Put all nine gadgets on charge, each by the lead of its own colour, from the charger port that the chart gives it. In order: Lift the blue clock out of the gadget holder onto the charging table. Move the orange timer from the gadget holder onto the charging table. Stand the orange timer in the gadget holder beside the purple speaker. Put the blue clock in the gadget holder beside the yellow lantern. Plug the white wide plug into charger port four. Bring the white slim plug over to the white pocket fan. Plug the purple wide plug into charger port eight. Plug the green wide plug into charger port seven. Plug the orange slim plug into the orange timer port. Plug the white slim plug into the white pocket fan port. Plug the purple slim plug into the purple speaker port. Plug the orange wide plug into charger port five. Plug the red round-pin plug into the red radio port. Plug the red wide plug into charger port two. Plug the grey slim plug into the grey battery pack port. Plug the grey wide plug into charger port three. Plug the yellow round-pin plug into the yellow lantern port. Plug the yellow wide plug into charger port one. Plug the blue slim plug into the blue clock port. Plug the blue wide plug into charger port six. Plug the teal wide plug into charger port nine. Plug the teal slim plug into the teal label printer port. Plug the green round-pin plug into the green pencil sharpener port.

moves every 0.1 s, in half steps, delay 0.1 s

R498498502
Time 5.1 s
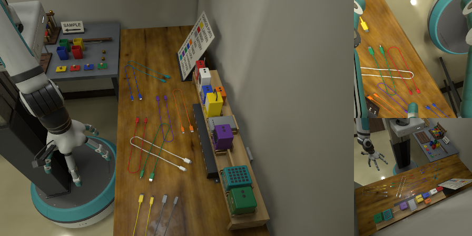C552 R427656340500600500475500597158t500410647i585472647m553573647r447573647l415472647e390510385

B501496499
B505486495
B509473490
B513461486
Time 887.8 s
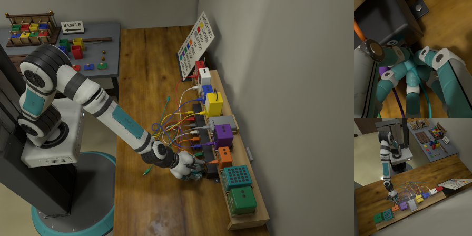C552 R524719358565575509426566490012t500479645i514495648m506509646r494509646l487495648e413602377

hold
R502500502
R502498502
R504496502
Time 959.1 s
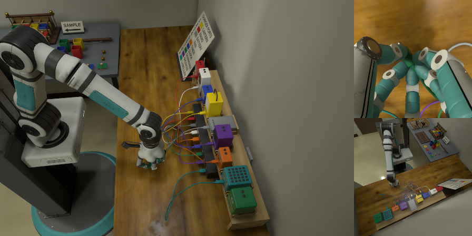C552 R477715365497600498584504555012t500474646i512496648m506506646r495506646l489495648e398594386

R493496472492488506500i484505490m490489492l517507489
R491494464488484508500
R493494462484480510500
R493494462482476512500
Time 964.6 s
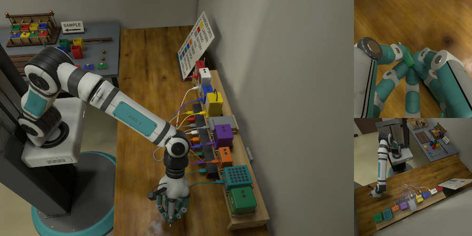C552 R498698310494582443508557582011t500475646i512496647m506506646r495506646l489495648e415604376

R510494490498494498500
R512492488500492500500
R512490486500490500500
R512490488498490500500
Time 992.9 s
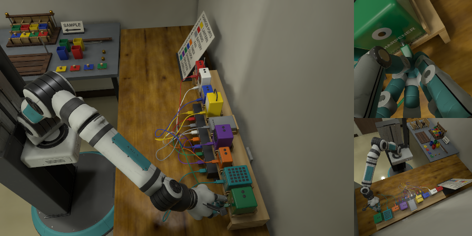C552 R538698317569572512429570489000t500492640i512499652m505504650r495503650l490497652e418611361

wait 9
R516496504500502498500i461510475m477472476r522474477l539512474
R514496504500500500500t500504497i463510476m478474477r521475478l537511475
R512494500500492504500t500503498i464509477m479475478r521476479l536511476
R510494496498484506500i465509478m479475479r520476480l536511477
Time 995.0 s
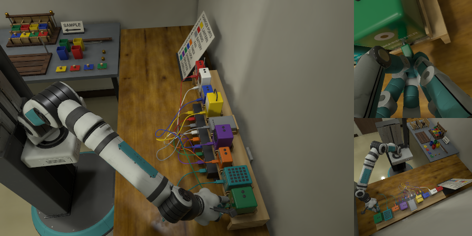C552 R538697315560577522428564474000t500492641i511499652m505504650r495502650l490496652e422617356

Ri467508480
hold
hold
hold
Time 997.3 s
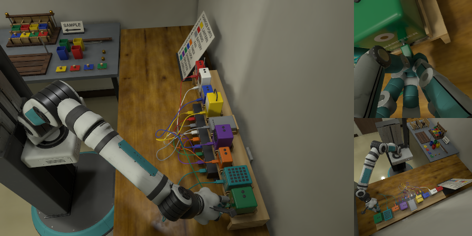C552 R538697316561577519426564479000t500491641i510500651m504504650r494502649l489496652e421615358

R514500510500514498500
R514500508500514498500
R514500508498514498500
R514500508498512498500
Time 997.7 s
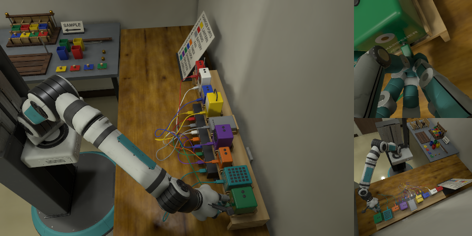C552 R538697317563577512424564486000t500492641i510500651m504504650r494502649l489496652e419613360

R514500506500506498500
hold
hold
hold
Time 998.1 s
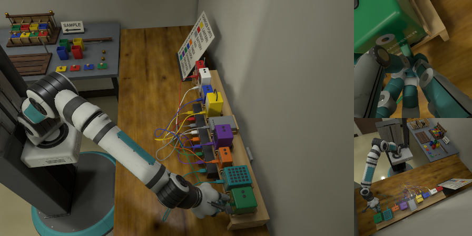C552 R539697317563577511424564488000t500491641i510500651m504504650r493501649l489496652e419612361

hold
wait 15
R514500502500498498500
R516500502500496500500
R518502502500494500500
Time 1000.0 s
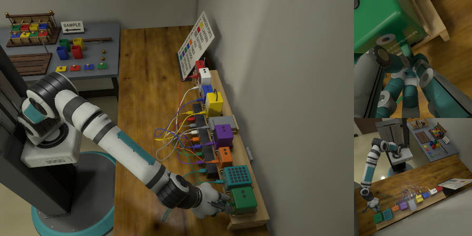C552 R539697317563577512424564487000t500491641i510500651m504504650r493501649l489496652e420613360

R518502502
R518502504
R518502506500502498500
hold
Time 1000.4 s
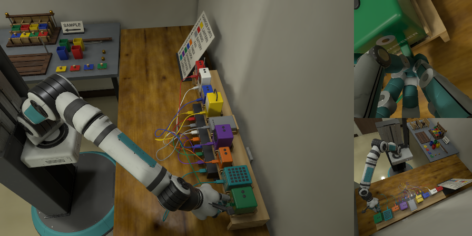C552 R539697317562577513424564486000t500491641i510501651m504504650r493501650l489496652e420613360

R518502504500502498500
hold
hold
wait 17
R514502504
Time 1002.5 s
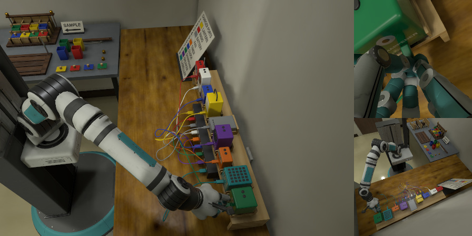C552 R539697317562577513424564486000t500491641i510500651m504504650r493502650l489496652e420613360

R508500504
R506500504
R504502504
R502502504
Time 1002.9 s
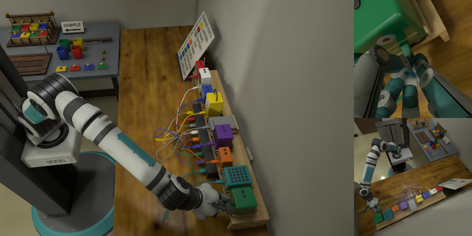C552 R539697317563577513424564486000t500491641i510500651m503504650r493501649l489495652e419612360

R502500502
R500500502
hold
hold
Rm483478482
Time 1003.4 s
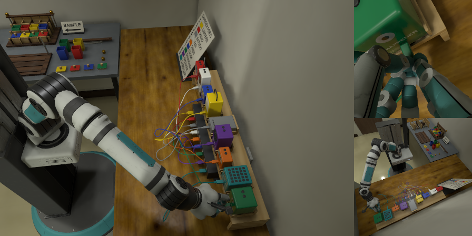C552 R538697317563577513424564486000t500491641i510499652m502503649r492500649l490494652e419612360

Rt500503498
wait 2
R502498502
R504498502i468508481m484478483
Rt500501500i476506486m489485488r517488488l525512485
Rt500495503i493500493m500500495r504501495l507505493
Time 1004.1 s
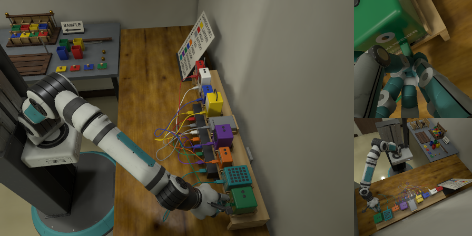C552 R538697317563577513424564486000t500490641i510499651m502503649r492500649l489493652e419612360

Rt500492505i506496495m508512499r499512497l495501495
R504500502t500492505i509495495m509512497r495514497l490500496
Ri509493494m509512496r494516497l492500493
Rm505506498r496514497
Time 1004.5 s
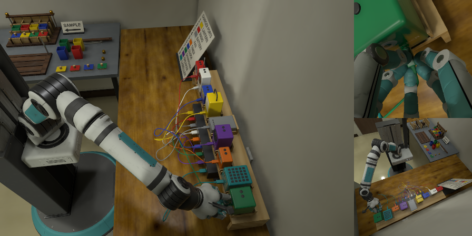C552 R539698317563577513424564486017t500482646i516495646m510513646r488510646l483495647e420613360

Ri502499500m502502500r498512498l499500498
Rt500498500r498511500l500500501
R496498500500500496500i499501502m500500501r498509502
R494496500500500492500t500497500i501500501m501501501r498508503l499499501
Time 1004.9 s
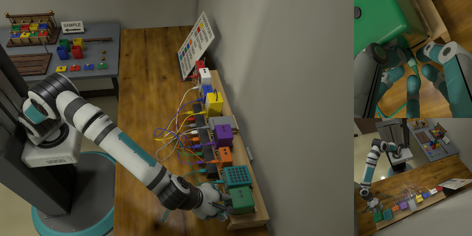C552 R539697317564576513425565487025t500481646i519494646m512516646r487519643l481494646e419612360

R494494500500500490500t500498500r499506504
R494494500500500492500r499505504
R494496500500500494500r500503503
Rr500501502
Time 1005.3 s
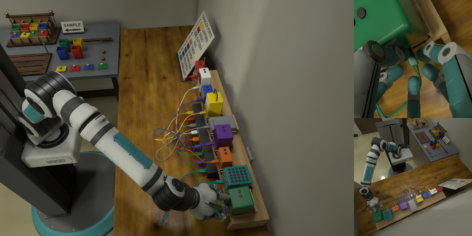C552 R538696317568572513429569487029t500479646i520493647m512517647r486522646l480493646e417611361

R498498500500500500500r501500502
hold
Rr501499501
Rr502499500
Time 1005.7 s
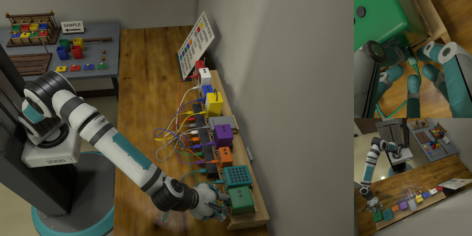C552 R538696317568572513429569487028t500479646i520493647m512517647r486520648l480493646e417611361

Rr502499500
R498498502r502499500
Rr502499499
R500498502r502499499
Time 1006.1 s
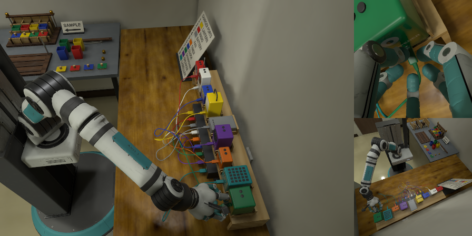C552 R538696317568572513429569487027t500479646i520493647m512517647r487518648l480493646e417611361

hold
hold
Rr502500500
R502502500500504498500t500501500i499501499m499499499r502499499l501500500
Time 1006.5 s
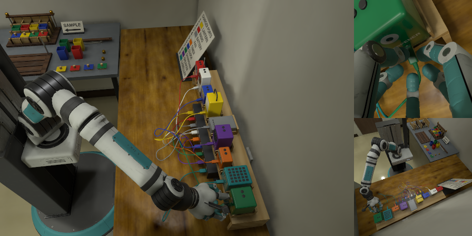C552 R538696317568572513429569487026t500479646i520493647m512517647r487517647l480493646e417611361

R508504500500510496500t500505498i493502497m495494497r505494496l507502497
R510504502500510496500t500501500i499500500m499499500r502499500l501500500
R506504502m499500500r501499500l500501500
Rt500503499i496502498m497496498r504496498l505502498
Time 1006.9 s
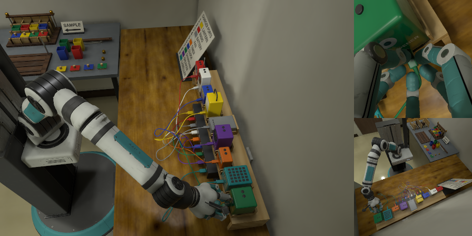C552 R540697317570571509430571491021t500481646i518494646m510514646r489514646l483494646e418611361

R500502500t500500501i500500501m500500501r500500501l499500501
R500502500t500503501i497501501m499498501r502498501l502500501
Rt500503501m499499502l501500502
Rt500505500i496501500m498497501r503497500l503501501
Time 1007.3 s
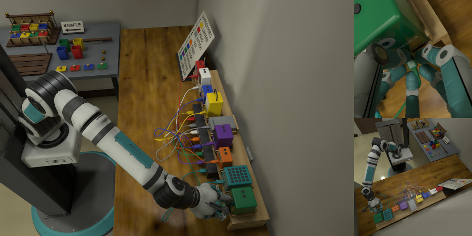C552 R540698317570571509430571491016t500484647i516495647m509513647r489513647l484495646e418611361

Rt500505500i495502500m497496500r504496500l504502500
Rt500501500i495502500m497495500r504496500l505502500
Rt500500499i495502500m500499499r502499499l505502500
Rt500505498i495501498m497495497r505495497l504501498
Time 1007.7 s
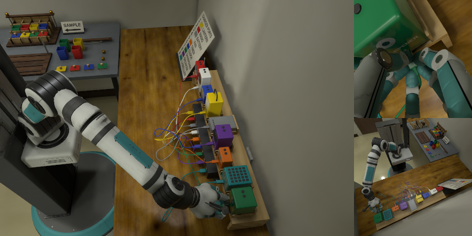C552 R540698317570571509430571491012t500486647i512496648m508511648r490511648l487496648e418611361

Rt500509496i490503494m493491493r508491493l509503494
Rt500509496i489503493m493490493r509490493l510503493
Rt500507497i492503495m494491495r507492495l508502495
Rr507492495
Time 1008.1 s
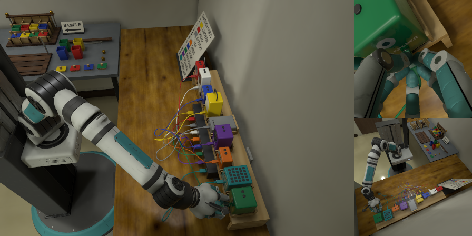C552 R540698317570570509430571491010t500488647i512497647m507510647r491511648l488496647e418611361

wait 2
R502500502
R504500502
R506500502
R506500502
R508500500
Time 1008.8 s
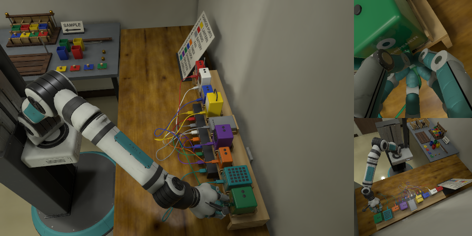C552 R540698317570571509430571491010t500488647i512497647m507511648r491511648l488497647e418611361

R510500500
R512500502
hold
R514502504
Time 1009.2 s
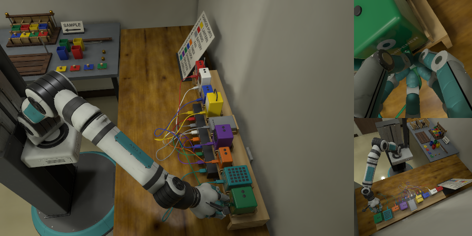C552 R541697317570571509430570491010t500489646i512498647m507512648r491512648l488498647e419612361

R514502502
hold
hold
R512500502498500502500i492501495
R510498502498500504500
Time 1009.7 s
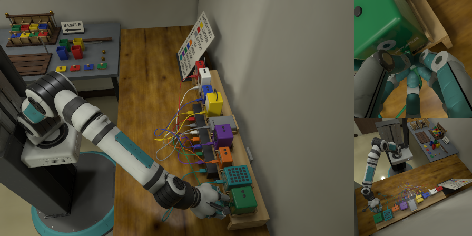C552 R541697317569572509429570491010t500489646i511498647m507512648r491512648l488498647e419612361

R512498502498498504500
R516498502500496504500i492501496
R516498502500500504500
R518500504500508500500
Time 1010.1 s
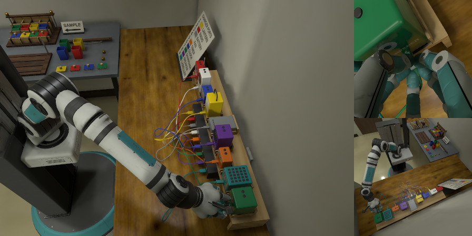C552 R541697317566574510426567490011t500490646i511498646m507513648r491513648l488498646e420613361

R520500505498506498500
R520500505498498498500
hold
hold
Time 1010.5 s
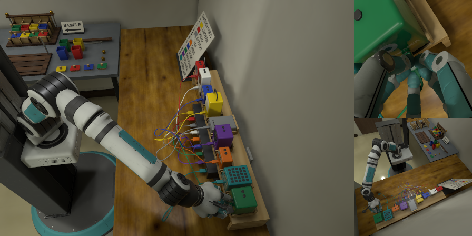C552 R541697317566575508426567491011t500491645i511499646m507514648r491514648l488499646e420612361

R512502502500500496500
R508502502500500492500
R504502502500500490500
R502500502502500488500
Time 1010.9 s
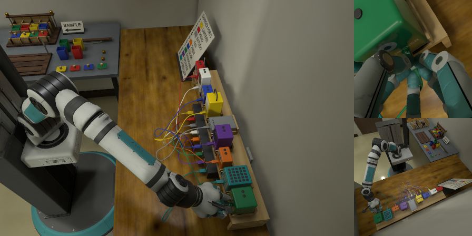C552 R541697317569572509429570491010t500490646i511498646m507512648r492513648l488498646e419612361

R500500502502500490500
R500500502500500492500l508501496
R498498502
R498498502500498496500
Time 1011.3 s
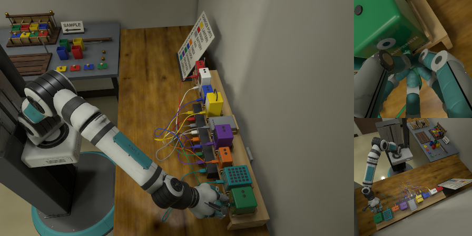C552 R540698317572569509432573492008t500490646i511497647m507511648r492511648l488497647e418611361

hold
hold
R496498500
R494498500
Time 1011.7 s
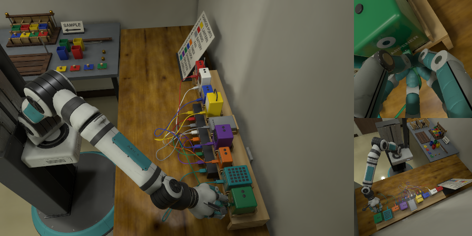C552 R540698317573568510433573491008t500490646i511497647m507510647r492510647l488496647e417611361

R494498500
R494498500
hold
hold
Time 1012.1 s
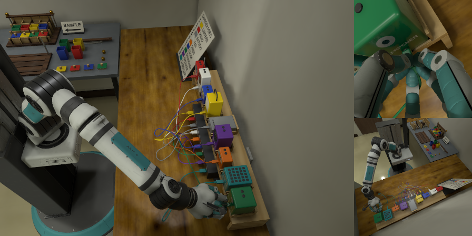C552 R539698317573568510433573491007t500489646i511496647m507509647r492510647l488496647e417610361

R496496500
hold
Rr506493495
R500498500500500498500
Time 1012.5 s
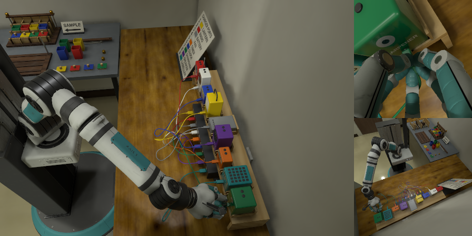C552 R539698317573568510433573491006t500489646i511496647m507509647r492509647l488496647e417610361

R504498500500500496500
R508498500500500496500
R510496500500500496500
R512496502500500496500
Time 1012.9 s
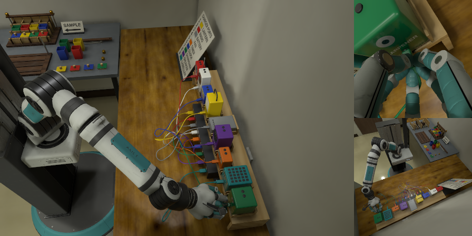C552 R540698317574566510434575492007t500490646i511497646m507509647r492510647l488497647e417611361

R516496502
R518494502
R520494503
R522496503
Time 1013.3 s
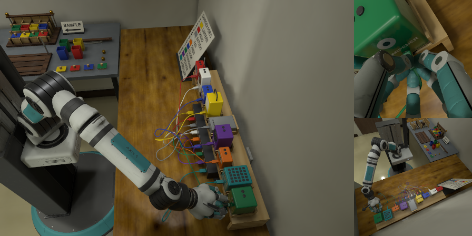C552 R541697317574566510434575492009t500491645i510499646m507512648r492512648l487498647e418611361

R522498501
R524500503
R524502505
R524500507
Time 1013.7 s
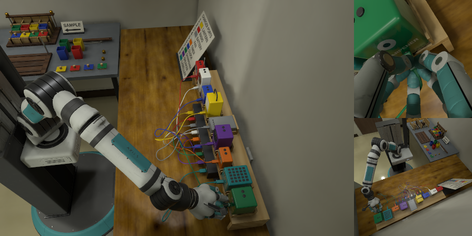C552 R541697317574567510434575492009t500491645i510499646m507512648r492513648l487499646e418612361

R526498509
R526496507l509500496
R528496505
hold
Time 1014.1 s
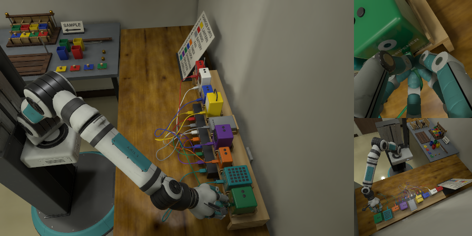C552 R541697317574567510434574492010t500492645i510500646m507514648r492514648l488500646e418612361

Rm494488494
hold
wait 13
R518500504
R510500504
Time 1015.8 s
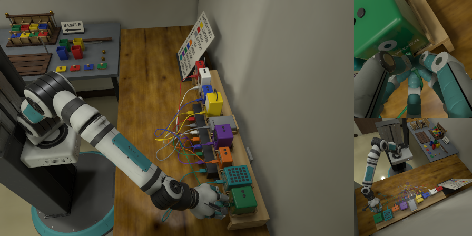C552 R541697317574567510434574492010t500492645i510500646m507513648r492514648l488500646e418611361

R506500502
R500500502
R498498502
R496498502
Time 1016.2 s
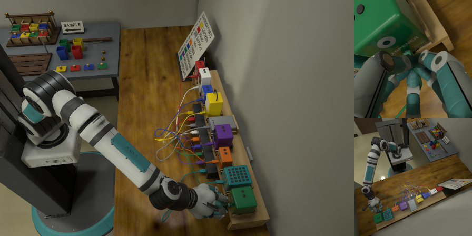C552 R540698317575566510435575492007t500491646i511497646m507510647r493510647l488497647e417611361

R494496502
R494496500
R494496498
R496498498
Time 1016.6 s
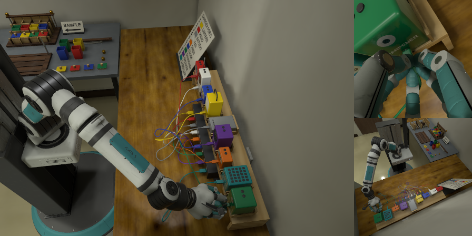C552 R539697317575566510435575492006t500490646i511497646m507509647r492509647l488496647e417610361

R498500500
R496500502
R496500504
R496498504
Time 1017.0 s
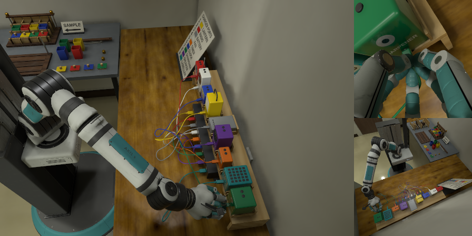C552 R539698317575565510435576492005t500490646i511497646m507508647r493509647l488496647e416610361

hold
R496498500
hold
hold
R498498500
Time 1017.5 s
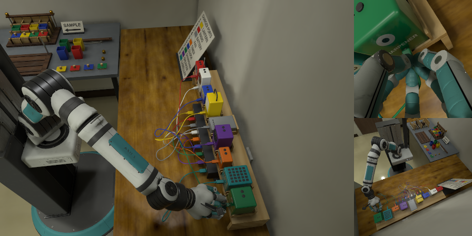C552 R539698317575565510435576492005t500490646i511497646m507508647r493508647l488496647e416610361

R500498500
Rt500501499i496501497m497497497r503497497l505502497
Rt500494500i504499499m502504499r499504499l498499499
Rt500490501i509497500m505508500r496508500l493498500
Rt500491501i509497501m506509500r495508500l492497500
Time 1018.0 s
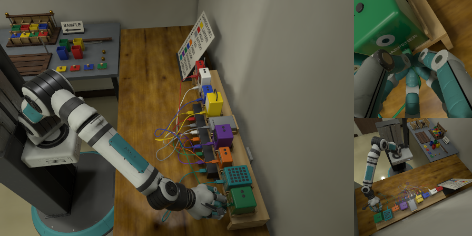C552 R539698317575565510435576492010t500487646i512496646m508510646r492510646l487496647e417610361

Rr496509500l493498500
Rm502503501r497507501l497499500
R498498502t500499500r498507501
Rt500498500m500501500r498507502l499500500
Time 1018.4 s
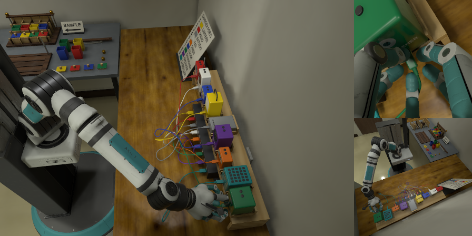C552 R539698317575565510435576492025t500480647i520494647m513517647r487516645l480493646e417610361

R498494502t500497500i502499500m501501500r497507502l498499500
R496490500t500498500i501499500l499500500
R492482500t500497500i503499500m502502500r496507501l497499500
R488474500t500499500i502499500m501501500r497506501l498500500
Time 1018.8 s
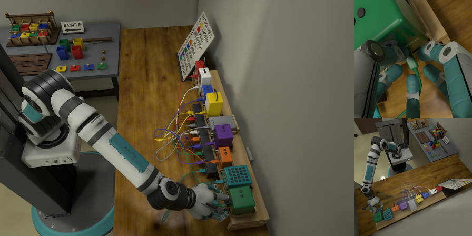C552 R539696317575565510435576492031t500477647i521493647m513518647r486520646l479493646e416609361

R482464500t500496500i504499500m502503500r496507501l496499500
R478452497t500499500i502500500m501502500r499504501l498499500
R470440497t500496500i504499500m503504500r499501500l496498500
R460432497t500499500i502499500m501502500r501497499l498499500
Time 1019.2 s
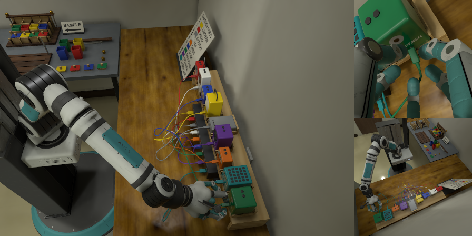C552 R534686316575565510435576492040t500474647i525492647m515521647r482526648l475492646e410605364

R450430495t500495500i504498500m503504500r499499499l496499500
R444430493t500499500i501499500m501501500r501498499l499500500
R438436492t500496500i504499500m503503500r498502500l496499500
R438444492t500499500i501500500m501501500r499500500l498499500
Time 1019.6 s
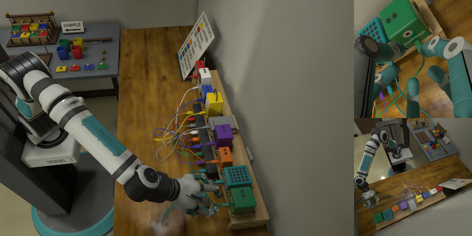C552 R523672315575565509435576492044t500470647i528491647m518524647r482524646l472491646e399598369

R444456495t500495500i504499500m502504500r498503500l495498500
R452466495t500496500i504499500m502504500r498503500
R472480497m502503500
hold
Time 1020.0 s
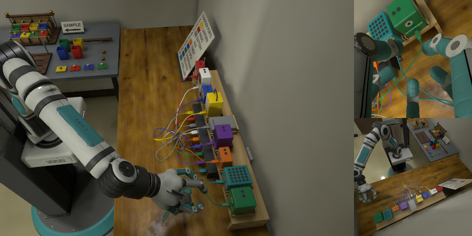C552 R513664314575565509435576492051t500466647i532490647m520527647r480527647l468489646e392595372

Rl499500500
hold
hold
hold
